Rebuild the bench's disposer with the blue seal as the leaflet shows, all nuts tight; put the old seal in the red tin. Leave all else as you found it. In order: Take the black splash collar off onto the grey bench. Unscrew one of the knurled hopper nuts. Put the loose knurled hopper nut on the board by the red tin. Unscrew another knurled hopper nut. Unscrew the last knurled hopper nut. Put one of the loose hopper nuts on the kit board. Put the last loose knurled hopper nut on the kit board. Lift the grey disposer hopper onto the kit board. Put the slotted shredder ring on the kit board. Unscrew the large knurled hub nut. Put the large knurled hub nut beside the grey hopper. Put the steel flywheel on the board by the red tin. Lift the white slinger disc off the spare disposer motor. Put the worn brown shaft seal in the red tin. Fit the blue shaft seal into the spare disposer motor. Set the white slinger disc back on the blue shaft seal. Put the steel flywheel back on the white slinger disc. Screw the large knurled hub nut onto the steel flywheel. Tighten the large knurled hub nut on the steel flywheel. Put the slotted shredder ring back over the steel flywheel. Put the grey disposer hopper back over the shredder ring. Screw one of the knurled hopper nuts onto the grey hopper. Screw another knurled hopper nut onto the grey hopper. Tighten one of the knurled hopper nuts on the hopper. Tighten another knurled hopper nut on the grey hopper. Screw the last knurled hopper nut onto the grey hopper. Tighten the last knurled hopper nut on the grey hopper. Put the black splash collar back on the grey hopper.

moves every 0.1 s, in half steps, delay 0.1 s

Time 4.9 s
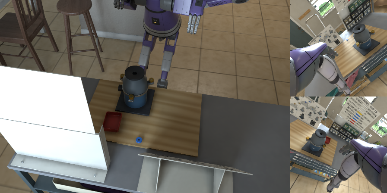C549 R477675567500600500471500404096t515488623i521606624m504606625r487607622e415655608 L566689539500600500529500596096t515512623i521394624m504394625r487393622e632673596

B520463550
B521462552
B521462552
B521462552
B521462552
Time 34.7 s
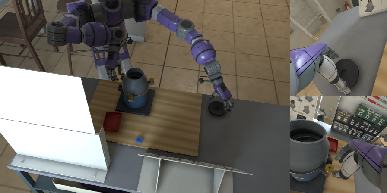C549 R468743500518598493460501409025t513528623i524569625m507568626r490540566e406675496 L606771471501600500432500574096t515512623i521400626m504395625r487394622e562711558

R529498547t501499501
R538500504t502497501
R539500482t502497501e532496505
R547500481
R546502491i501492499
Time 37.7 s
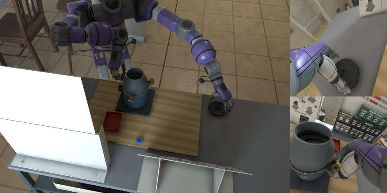C549 R471743498518598493460501408035t517518625i524569625m506567625r490540566e407674496 L607771471501600500432500574096t515512623i521400626m504395625r487394622e562712558

R480500525t496511498
R502500553t499505499
R525500536t501500501
R536500501t502498501
R539500482
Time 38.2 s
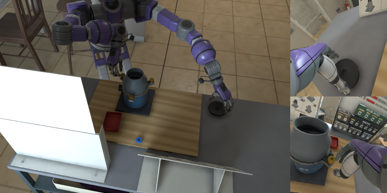C549 R473742503517598492459500409028t514527625i524571626m506568625r490540566e413674496 L606771471501600500432500574096t515512623i521400626m504395625r487394622e562712558

R541500482t501499500
R538500491i500495499e526496502
R529500494i499496499
R509500477i500499500m500495499
R489500462m500493499
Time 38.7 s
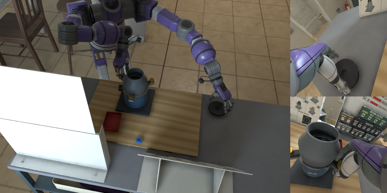C549 R479742500517598493459500409026t515526624i522563624m506571626r490540566e417674496 L606771471501600500432500574096t515512623i521400626m504395625r487394622e562712558

R482500471i502505501m500495499
R479500489i502508502m500499500
R473500502i502507501m500501500
R463500505i501503500
R458500500t496506499i500499500
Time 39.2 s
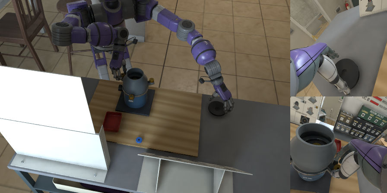C549 R472742498518598493460501408034t515519625i525570626m506567625r490540566e409675496 L607771471501600500432500574096t515512623i521400626m504395625r487394622e562712558

R466500499t497509498
R484502526t500509498e503490505
R504502553t500502500
R523500536t501499501
R535500499
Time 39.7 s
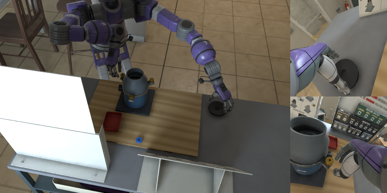C549 R472742504518598492460500408026t514527624i524569626m506568625r490540566e411673496 L607771471501600500432500574096t515512623i521400626m504395625r487394622e562712558

R537500481
R541500484t500499500
R535500493i499495499
R529500498
R516500500i500499500m500494499
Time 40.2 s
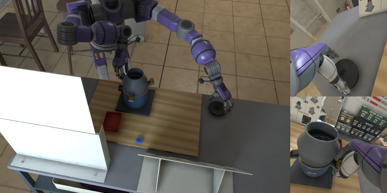C549 R479742501517598492459500409030t515526625i523567625m507574626r490540566e418674496 L606771471501600500432500574096t515512623i521400626m504395625r487394622e562712558

Ri501500500m500492499
Rm499491498
Rm499490498
Ri502501500m499489497
R507502497
R499502478i503501500m499488496
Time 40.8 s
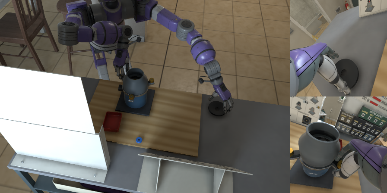C549 R479742501517598492459500409028t515526625i522566625m507572627r490540566e418674496 L606771471501600500432500574096t515512623i521400626m504395625r487394622e562712558

R491502462m499488496
R486500470i504507501m500491496
R482500487i504512503m500499500
R474500500i503511502m500505502e473490504
R465500505t499503499i501508501m500507502e467492503
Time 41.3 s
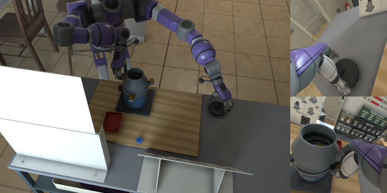C549 R475742497518598493460501408030t518521625i526569626m506562624r490540566e411674496 L607771471501600500432500574096t515512623i521400626m504395625r487394622e562712558

R462500500t497506499i499500500m500505502
R466502499t497510499i498497500
R484502526t500509499i498496500
R504500553t500504499
R523498536t501499500
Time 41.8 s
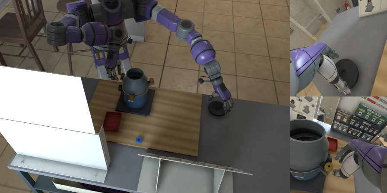C549 R469743501518598493460501408025t514528624i524569626m506568626r490540566e409674496 L606771471501600500432500574096t515512623i521400626m504395625r487394622e562711557

R535500499
R537502481
R541500484
R536500491t500499500i500495499e528496504
R527500494
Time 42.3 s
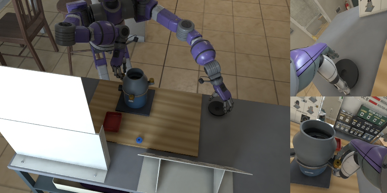C549 R479742501517598493459500409028t515527624i524568626m506572627r490540566e417674496 L606771471501600500432500574096t515512623i521400626m504395625r487394622e562712558

R507500479m501495498
R493500463i501501500m500494498
R484500469m500496498
R479498489i503510502m500499500
R473500502i502508502m500501501
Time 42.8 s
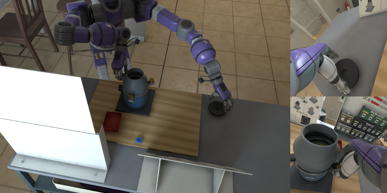C549 R476742497518598493460501409028t517524625i524566625m506567624r490540566e412675496 L607771471501600500432500574096t515512623i521400626m504395625r487394622e562712558

R463500505i501504501m500501501
R460500500t496506499i500499500
R466500499t497509499
R484500526t500509499i499498500e503490505
R504500555t501503500
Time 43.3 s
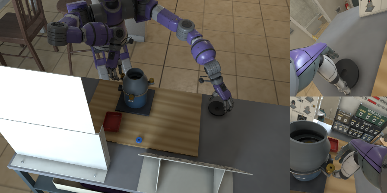C549 R469742500518598493460501408026t514527624i524568626m506568625r490540566e406674496 L606771471501600500432500574096t515512623i521400626m504395625r487394622e562712558

R523500536t501499500
R535500499
R539500482
R541500484
R536500491i500494499
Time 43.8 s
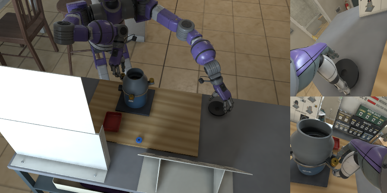C549 R477742502517598493459500409029t515526624i524570626m506570626r490540566e416674496 L606771471501600500432500574096t515512623i521400626m504395625r487394622e562712558

R527500494
R507502479i500499499m500494498
R491502462i501501500m500493498
R484500469i502505501m500494498
R481500489i503509502m500499500
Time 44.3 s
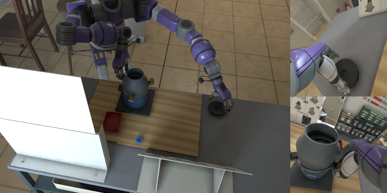C549 R477742497517598493459500409023t515526624i522561624m506567625r490540566e413675496 L606771471501600500432500574096t515512623i521400626m504395625r487394622e562712558

R473500502i502508501m500501500e475490504
R463500505m500502501e465494503
R460500500t496506499i499500500e463500503
R466500497t497509499i499498500
R484502526t499509499
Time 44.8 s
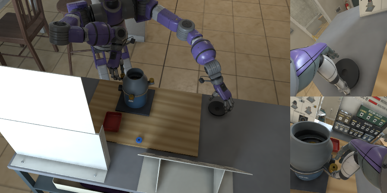C549 R469742497518598493460501408029t514525624i524569625m506568625r490540566e405674496 L606771471501600500432500574096t515512623i521400626m504395625r487394622e562712558

R504502555t500503500
R523500538t501499500i500499500
R535500499
R539500482t501498500
R541500484
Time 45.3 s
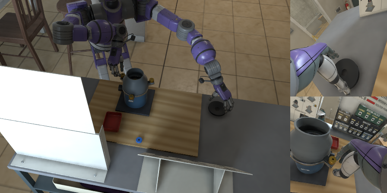C549 R474742503517598492459500409028t515527624i524572626m506568625r490540566e414674496 L606771471501600500432500574096t515512623i521400626m504395625r487394622e562712558

R536500491i500495499
R527500494
R507500479i500499500m500494498e496498501
R491500464e470498500
R485500482i502504501m500496498
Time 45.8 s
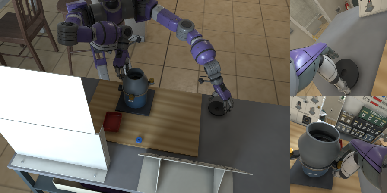C549 R479742499517598493459500409024t515526624i522561624m507568625r490540566e415674496 L606771471501600500432500574096t515512623i521400626m504395625r487394622e562711558

R482498510i503509502m499500500
R489498519i502507501m500501501
Ri500502500
R498500502i499499500
hold
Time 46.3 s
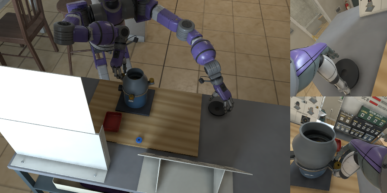C549 R476742500518598492460500408028t515526624i524570625m506568625r490540566e413674496 L607771471501600500432500574096t515512623i521400626m504395625r487394622e562712558

hold
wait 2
Lm501500500r500508501
Li502495498r500538496
Lt500501500m502499500r502562469
Lr503552450
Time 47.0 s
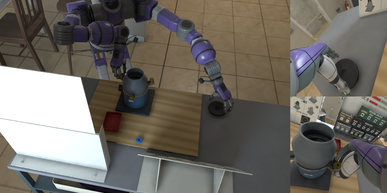C549 R476742500518598493460500408027t515526624i524568626m506568625r490540566e413674496 L607771471501600500432500574096t515512623i522399626m505395625r487421621e562712558

Li501495498r503524455
Lr501504475
Lr500500491
Lr500500496
Lr500500498
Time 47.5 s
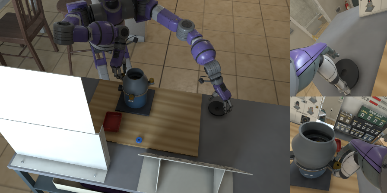C549 R476742500518598493460500408027t515526624i524568626m506568625r490540566e413674496 L607771471501600500432500574096t515512623i523399626m506394625r490460567e562712558

Rt500505500i500495500m500495500 Lt500490502i501503500m500506500
Rt500510500 L500498500t500484502i501508500m500511500
Rt500504500i500494500m500494500 Lt500485501i501507499m500512500
Rt500498500i500494500m500499500 Lt499490499i500504498m500512500
Rt500502499i500499499m500498499 Lt499491499i500506499m500512500
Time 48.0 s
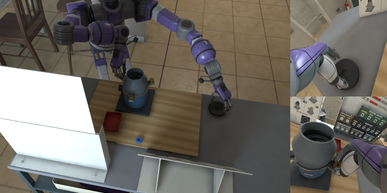C549 R476742500518598493460500408020t515528625i524562626m507564626r490540566e413674496 L607771471501600500432500574073t515495625i524408626m506407625r490460566e562711558

Rt501511498i499498499m500496498r500500499 Lt500488500i500511500m500512500
R500500500500492500500t502518495i499496498m499494497r500500497 Lt500487500i500512500m500512500
R500496500500480500500t501515496 Lt500489500i500512500m500512500
R498494498498472500500i499494498r500500497 L486494502500502500500t500491500i500512500m500511500
R498494498498468500500t501514496m500493497r500500497 L460482508500506502500t500499500i500502500m500501500
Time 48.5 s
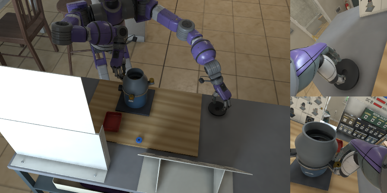C549 R476741500519598495475500403017t515531624i523562625m506563625r490540563e409674496 L604770471500600500433500574036t515478624i524427626m506428625r490460566e563711559

R498494500500468500500t501515495i499493498m500492497 L435470517497512504500t501493499i499504499m500503499r500500498
R498494500500470500500t501517495r500500497e461498506 L416462522497514504500t500499500i500503500m501502500r500500499e538468554
R500492498500478500500t501515495 L408458523499514504500t500497500m500503500
R500488498t500512497i499494499m500493498r500501497 L402454522499516506500t500492498i500506499m500505499r500499498
R500470500r500501497 L406456522499516506500t500499500i500501500m500501500r500500501
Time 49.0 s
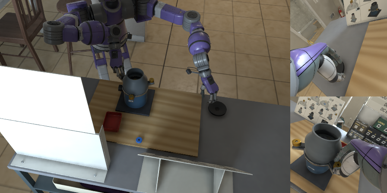C549 R476740500519598499493500400016t515531624i524562625m506564626r490541559e401674497 L583760476498600498443500582028t515474624i524431625m506430625r490460565e572704572

R500442500 L405456524499516506500t500503500
R501420494500496500500t502513496i499495498r500501498 L403454524499516506500t500505501
R502412484500492500500e468464524 L404454522499516506500e506478513
R507428465500484500500e465480519 L402454522499518506500e501476506
R512462445500474500500e463510505 L404456522499518504500e500480502
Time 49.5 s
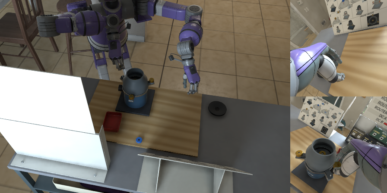C549 R477720495519598501503500400017t515531624i524562625m506564626r490542556e394667502 L555747483493600497457500590031t515476624i524430625m506431625r490460566e574699578

R516486432500466498500e466528497 L404456522499516504500e498482498
R517496428500464498500i499494498r500501500 L402454522499516506500e495480491
R515498427500464500500t502515496i499493498m500491496 L404456522499516506500e492480485
R515498427498464500500t502516495i499492498 L404454522499516506500e489476480
R517502428498466498500t502517495m499490496 L406458520499516504500
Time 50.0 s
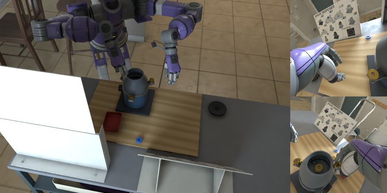C549 R481718477518598507532501405016t515531624i524562625m507564626r490543556e388674500 L531736489489599497469500595031t515476624i524430625m506431625r490460566e573694576

R517510426498466498500 L410466519499516504500
R515530427500464500500 L431488516499512504500
R517548428500464500500 L456516510499508504500
R519562430500466498500 L481532505
R518572432498468498500e527546482 L494528501
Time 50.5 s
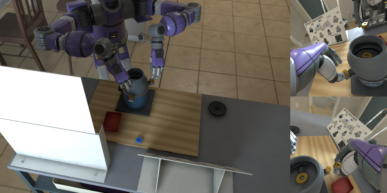C549 R485727458515598513561501421016t515531624i524562626m506563626r490543556e391685496 L515735492487599497478500598031t515476624i524430625m506431625r490460566e571694571

R515578440498470500500e531544484 L500516500
R511584451500474500500 L500508500
R510590461500480498500
R509598467498484500500
R509598469498486500500
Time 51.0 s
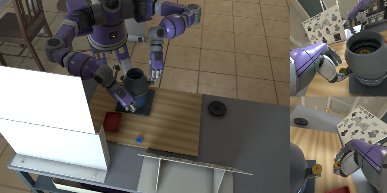C549 R488753444512598515578500438016t515531624i524562626m506563626r490543556e400699492 L515738492486599497478500598031t515476624i524430625m506431625r490460566e571695571

R508596471500486500500e539556496
R506590477500488500500e535550499
R504576484498492500500e526544502
R501560492e516534502
R501540496
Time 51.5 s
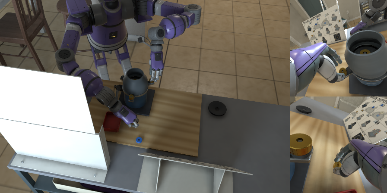C549 R489772440511598517583500444016t515531624i524562626m506563626r490543556e408712492 L515738492486599497478500598031t515476624i524430625m506431625r490460566e571695571

R500524500t501512497i499494498m500493497
hold
hold
Ri499495498
hold
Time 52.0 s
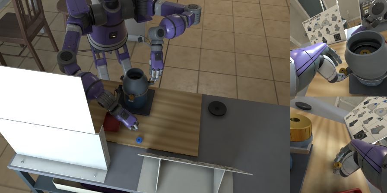C549 R489775440511598516583500444017t515531625i524561625m506563625r490543556e409713492 L515738492486599497478500598031t515476624i524430625m506431625r490460566e571695571

Rt501507498i499497499m500497499
Rt500499500i500500501m500499500
Ri500501500m500501500
Rt500499500i500501500m500502500
R500490500t500499500i500502500m500502500
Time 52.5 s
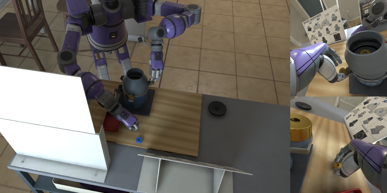C549 R489775440511598516583500444020t514529625i524563625m506565626r490543556e409713492 L515738492486599497478500598031t515476624i524430625m506431625r490460566e571695571

R500476500t500497500i500503500m500503500
R499454504t500494500i500506500m500505500r500498504
R499430510500498500500t501496500m500504500r500499505
R499412520500494500500i500504500r500499505
R500402528498492500500r500499505e478444499
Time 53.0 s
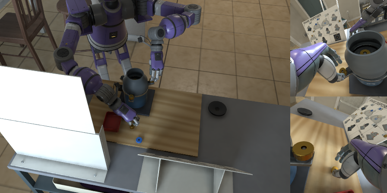C549 R489758443510598516584500446031t515524625i524569626m506570626r490542561e405706492 L515738492486599497478500598031t515476624i524430625m506431625r490460566e571695571

R499396534498492502500r500499505
R500396538498492502500r500499504
R499412548498490502500
R498426564498486502500
R498454566497486504500e474470508
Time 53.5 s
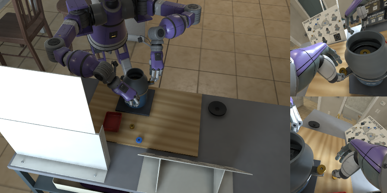C549 R489736454508599513588499453031t515524625i524570626m506570626r490540566e398693493 L515738492486599497478500598031t515476624i524430625m506431625r490460566e571695571

R499492550498488502500e485484504
R500516528500492502500e490500502
R500522512
R500516502
hold
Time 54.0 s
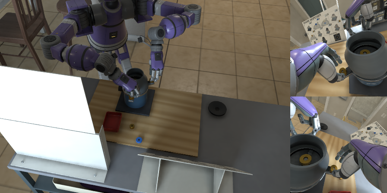C549 R489737462505599513591500458031t515524625i524570626m506570626r490540566e395692494 L515738492486599497478500598031t515476624i524430625m506431625r490460566e571695571

hold
hold
R500510500t500504499i500498500m500498499 L500508500t500497500i500501500m500501500
R500520500500502498500t500510498i500496499m500495498r500500499 L500516502t501488498i499506499m500505499r500500498
R500524500t500504499i500498499m500498499r500500501 L500522502t500496500i500502500m500502500r500499500
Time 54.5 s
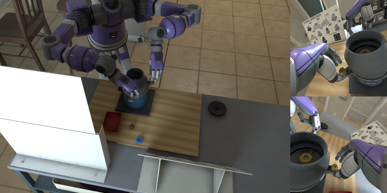C549 R489739462506599513591500458025t515528624i524568625m506568625r490540566e395693494 L515739492486599497478500598025t515472624i523432625m506432625r490460566e571696571

R500524500t500498500i500499500 L500524502t501488497i499507498m500506498r500500498
R500520500i500501501m500501501r500500501 L500518500t499506501i501498500m500498500r500500501
R504514503t500497501 L498512500m500498501
R519508507 L485512504t499508501i501496501
R533504511 L474506508t500503501
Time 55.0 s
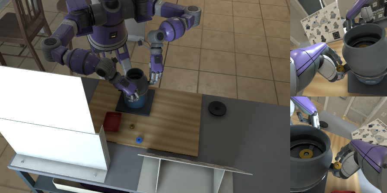C549 R491744463506599513591500458030t515522625i524568626m506568625r490540567e396695493 L513744493486599497478500598028t515475624i524432625m506431626r490460566e571698570

R520500501 L487500516i500500501e498490500
R502498486t501506499 L509500522t500499500
R492498473t499507499 L529500523m500506498
R493498463t496508499 L543502521502500498500m499511497
R498498459t492510498 L545504523i498506498m499513496
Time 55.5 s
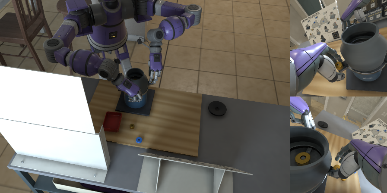C549 R491744459506599513590500457036t521516626i524568626m506568625r490540567e398696493 L516743497487599496479501598034t515474624i527421627m507429626r490460566e573697575

R499500465t492515497 L534504517i496513497
R467500489t497514497e473496506 L520502477i497515497m500499500
R431498512t500502500 L507498436m500497501
R452498525t502496501 L486498445i500500501
R497502534 L471500477i501497501
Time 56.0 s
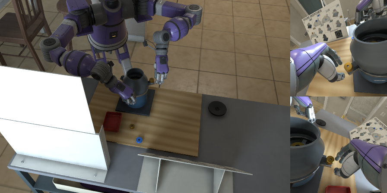C549 R482744458507599512590499457024t514528624i523568626m506568625r490540567e391696494 L519744489487599498478499598027t512475624i523434625m506433625r490460566e572698572

R520500541 L469500493
R523500548 L466500495t505499500
R513502546 L465500489t510497500
R507502531t500499500i501493498 L467500489t515496501
R526502504i500497499m501492498 L472500514t519491501e502496500
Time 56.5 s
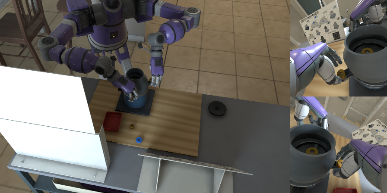C549 R487743466507599512590499457030t515526624i524568625m506576627r490540567e391695495 L514744488487599498479499598038t506485624i524433625m506432625r490460566e569698566

R547502481i500499500m501490498 L484500540t517485500e511492520
R534500475i500501500m501493498 L503500545t504493499
R508498477i500501500m500499500 L517498535t496500500
R490500470m500502500 L531502525t494502500
R492500460t496506499 L541502520t495503500m499510498
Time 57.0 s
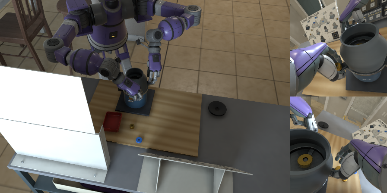C549 R491744460506599514591500458035t522517625i524568625m507567625r490540567e398696493 L515743496487599496479501598033t517473624i526423626m506427626r490460566e572697573

R498500457t491509499 L541504522i497508499m500511498
R499500465t491515498 L534504517t499501500i496514498m500505499
R465500491t496514498e471494506 L520504477i497516498m500499500
R429500512t501502499 L510500435i499507498
R452500525t502497500 L486498445i501499500
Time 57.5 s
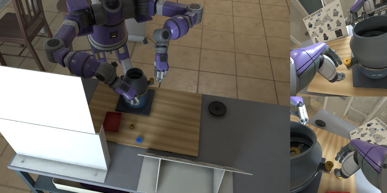C549 R483744457507599513590499457023t513529623i524568625m507568625r490540567e393696494 L521744490487599498478499598025t515474624i522437624m506433625r490460566e573698575

R497500534t503496501 L471500477i501496501e484490469
R520498539 L468500495
R523500548 L464500495
R513502546 L463500488t509497500
R505502531i500493499m500497500 L470498487t513494501
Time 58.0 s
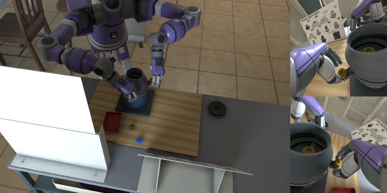C549 R487743465507599512590499457031t515526624i524569625m506575626r490540567e391695495 L515744488487599498478499598035t504483624i523433625m506432625r490460566e569697567

R526502504i500497500m500491499 L476500513t516489500
R547502481i500499500m500489498 L486500542t512485499
R536502473i500501500m500493498 L503500547t503493499
R508500477m500500499 L517500533t497500500
R490500470m500502500 L533502523t495503500
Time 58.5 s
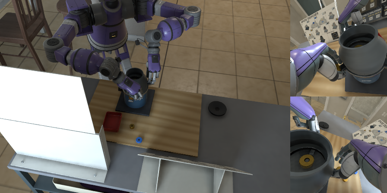C549 R493744462506599513591500458029t520522625i524567625m507565625r490540567e398696493 L513743495487599496479501598029t519471624i524431626m507424627r490460566e571697571

R490500460t494505499 L543502521502500500500m499510498
R498500459t491508499 L541504522i498508498m499511497
R501500468t491513498 L532504517i497514498m500504499
R467498489t497512498 L520502477i498515497m500499500e497492493
R430498510t501503499 L508498434i500506499
